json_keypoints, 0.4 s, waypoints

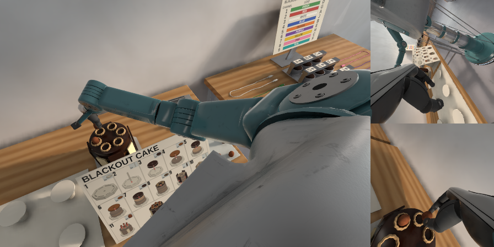R 603 -146 1061, -1 0 -100, 100 3 -1, 7, tips 15 32 124, 16 62 125, 7 45 62. L 289 502 1122, 48 -10 -87, 17 98 -2, 24, tips 15 -20 124, 15 -74 126, 7 -43 74. Base. Head -48 52. Camera 66 -55 1609, 41 -46 -79, -74 -67 0
{"right": {"points": [604.2, -145.9, 1180.5, 589.9, -146.0, 1060.6, 616.9, -145.3, 1060.4], "thumb": [15.2, 31.7, 124.0], "index": [15.7, 62.2, 125.1], "middle": [6.5, 45.2, 62.4]}, "left": {"points": [231.9, 514.1, 1226.9, 292.9, 523.4, 1121.7, 285.4, 480.3, 1122.6], "thumb": [15.3, -19.8, 124.1], "index": [15.2, -74.0, 125.5], "middle": [6.6, -43.2, 73.9]}, "base": [0.0, 0.0, 0.000], "head": [-0.836, 0.908]}

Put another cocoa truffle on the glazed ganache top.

{"right": {"points": [605.1, -142.5, 1162.1, 594.8, -142.4, 1042.2, 614.8, -141.9, 1042.1], "thumb": [16.1, 41.9, 121.2], "index": [17.4, 52.3, 122.3]}, "left": {"points": [231.7, 513.8, 1227.1, 292.8, 523.1, 1121.9, 285.2, 479.9, 1122.8], "thumb": [15.6, -19.6, 124.0], "middle": [6.6, -43.3, 73.6]}, "base": [0.0, -0.2, 0.000]}
